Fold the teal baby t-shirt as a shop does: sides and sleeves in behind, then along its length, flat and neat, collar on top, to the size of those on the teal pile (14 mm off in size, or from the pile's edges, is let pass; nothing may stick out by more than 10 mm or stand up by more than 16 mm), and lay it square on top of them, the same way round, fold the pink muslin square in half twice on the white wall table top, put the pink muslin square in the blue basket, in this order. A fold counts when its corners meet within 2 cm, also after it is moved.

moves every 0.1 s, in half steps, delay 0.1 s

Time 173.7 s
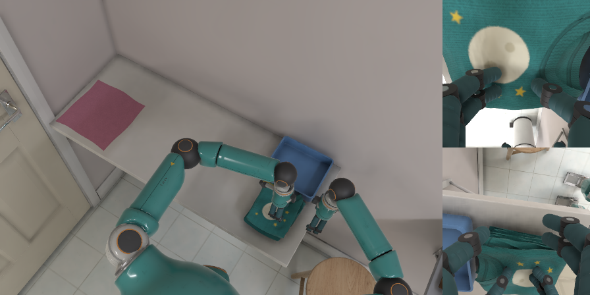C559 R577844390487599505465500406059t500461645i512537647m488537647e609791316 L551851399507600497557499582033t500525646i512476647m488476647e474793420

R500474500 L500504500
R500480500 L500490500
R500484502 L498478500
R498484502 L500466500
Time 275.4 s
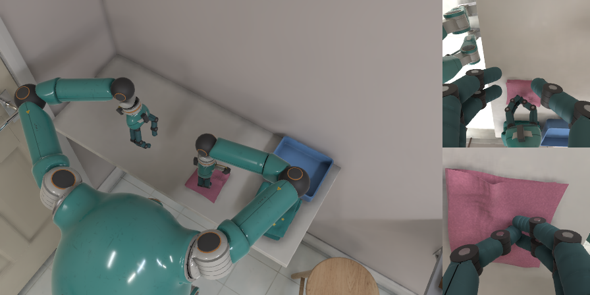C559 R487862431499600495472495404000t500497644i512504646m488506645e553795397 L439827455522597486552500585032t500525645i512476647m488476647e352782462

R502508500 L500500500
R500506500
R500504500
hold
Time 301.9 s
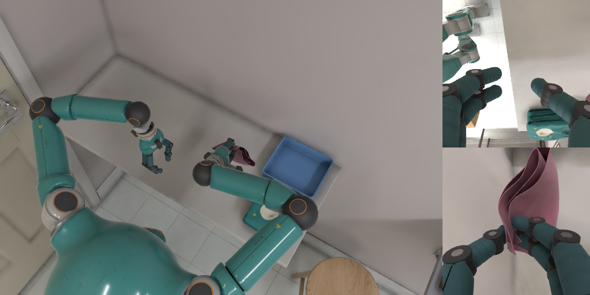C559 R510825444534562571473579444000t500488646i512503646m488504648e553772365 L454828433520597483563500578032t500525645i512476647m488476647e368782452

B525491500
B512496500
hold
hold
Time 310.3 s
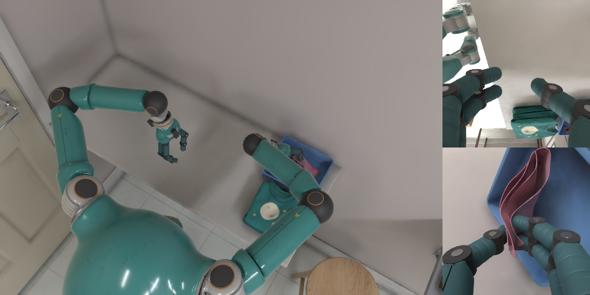C559 R566845444569570516431571485000t500488646i512503646m488504648e565786373 L463828440520597484563500577032t500525645i512476647m488476647e378782460

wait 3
R494506499499502504500
R488512500498502511500
R484514501498502512500
R484512501498502511500e496496503
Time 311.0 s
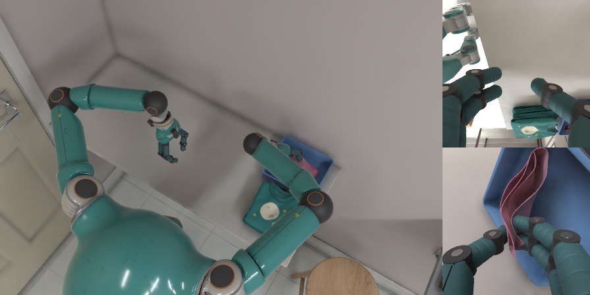C559 R565846444567573515429569485000t500488646i512503646m488504648e565786374 L463828440520597484563500577032t500525645i512476647m488476647e378782460

R486514500498502511500e497500505
R486512500498502511500
R486514498498502511500
R488510502498502511500
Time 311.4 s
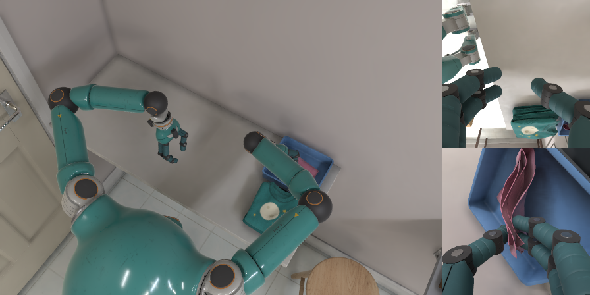C559 R562849444561578512423562485000t500488646i512503646m488504648e565787374 L463828440520597483563500577032t500525645i512476647m488476647e378783460

R490514500498502511500
R490512500499502508500
R490512500499502508500
R488512502499502508500
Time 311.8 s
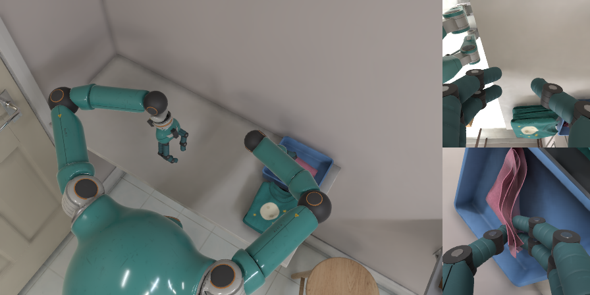C559 R559852444556582510419557485000t500488646i512503646m488504648e565788375 L463828440520597484563500577032t500525645i512476647m488476647e378782460

R490512502499502506500
R492510501499502506500
R496506501499500504500
hold
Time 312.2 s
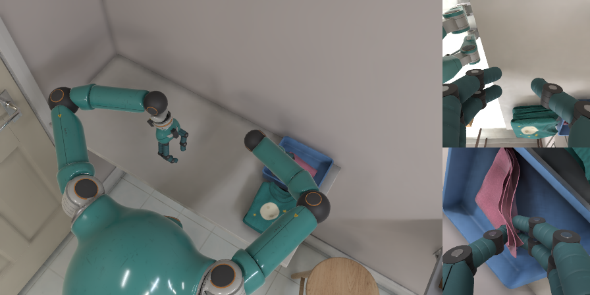C559 R557854444551585509416552486000t500488646i512503646m488504648e564790375 L463828440520597484563500577032t500525645i512476647m488476647e378782460

hold
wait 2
R500498500500502502500t500534478m500472482
R500496500t500523487i500488492m500484489
R500496500499502504500t500499497i500510499m500508497
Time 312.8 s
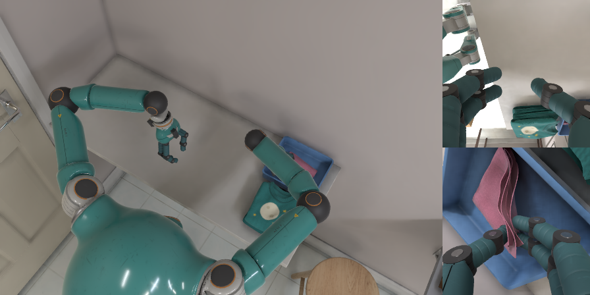C559 R557855444550586509415551486000t500488646i512503646m488504648e564790375 L463828440520597484563500577032t500525645i512476647m488476647e378782460

R500496500t500482500i500524501m500524499
R500496500499502506500t500477500i500528501m500526499
R498494500499502506500t500478501m500523500
R498494500499502506500t500490500i500511500m500511500
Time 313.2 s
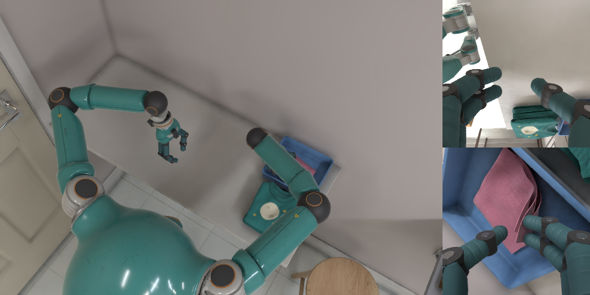C559 R556854444548588507413548487027t500477645i512521646m488521647e564790375 L463828440520597484563500577032t500525645i512476647m488476647e378782460

R496496501499502506500t500498500i500503500
R496496501499502506500m500500501
R496494501499504508500
R494494501499504508500m500499500
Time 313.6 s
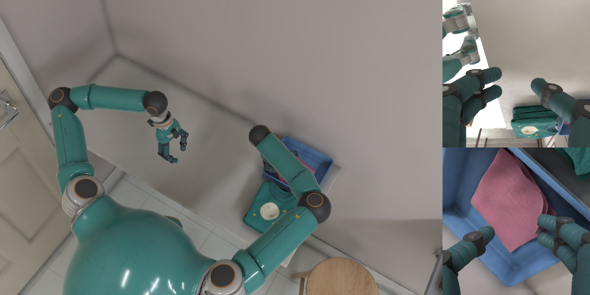C559 R556853444544590506411544488047t500467645i512532646m488532647e565789375 L463828440520597484563500577032t500525645i512476647m488476647e378782460

R494494501499502508500
R494494501499502508500
R496492503499502508500
R494492503499502508500
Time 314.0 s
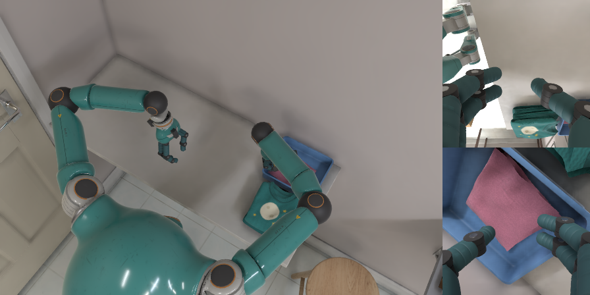C559 R554851444538592505408538490047t500467645i512531646m488531647e565789374 L463828440520597484563500577032t500525645i512476647m488476647e378782460

R492492503499502508500
R492492503499502506500
R492490501499500506500
R492488501499500506500
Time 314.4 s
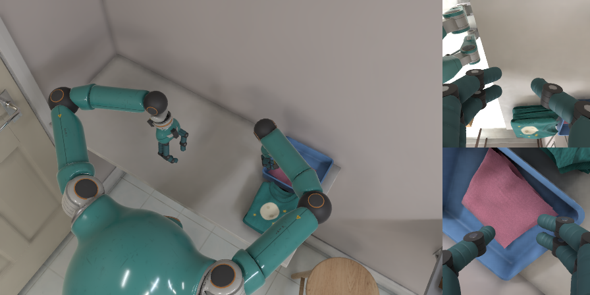C559 R553850445533594503406533491046t500467645i512531646m488531647e565789374 L463828440520597484563500577032t500525645i512476647m488476647e378782460

R492488503499500508500
R490488504499500508500
R492484503499500506500
R492482503499500506500
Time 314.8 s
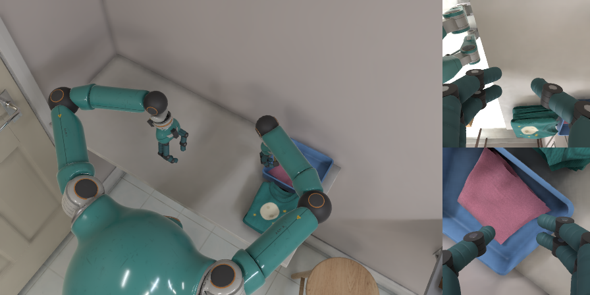C559 R551847445527596503404527491046t500467645i512531646m488531647e565788374 L463828440520597484563500577032t500525645i512476647m488476647e378782460

R494482503
R496490503500500502500
hold
R500500500
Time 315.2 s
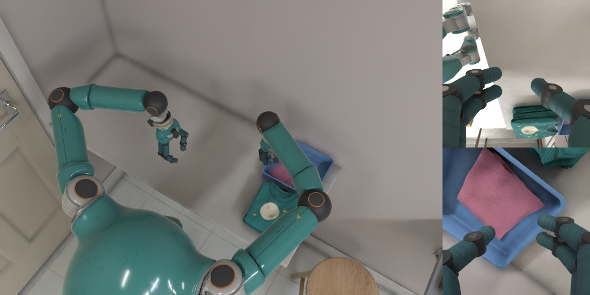C559 R550844446524597503404525491046t500467645i512531647m488531647e564787375 L463828440520597484563500577032t500525645i512476647m488476647e378782460

hold
R500498500t500496500i500504500m500505500
R500490498500502502500t500487500i500513500m500513500
R499482496500504502500t500479500i500521500m500521500
R499474494500506502500t500475500i500526500m500526500
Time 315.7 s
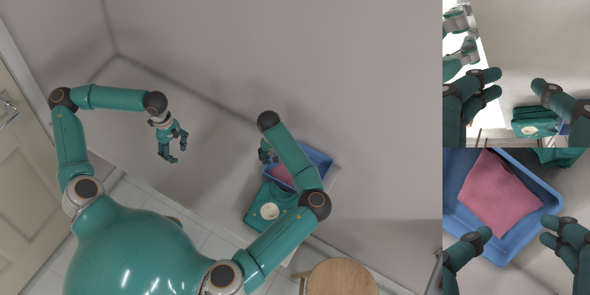C559 R550842446523597503403524492060t500461645i512538647m488538647e564786375 L463828440520597483563500577032t500525645i512476647m488476647e378782460

R496472490500506502500t500477501i500525500m500526500
R496466488501508504500t500485500i500518499m500518499
R496462487501508504500t500488499
R495460483501508504500t500494499e506474489
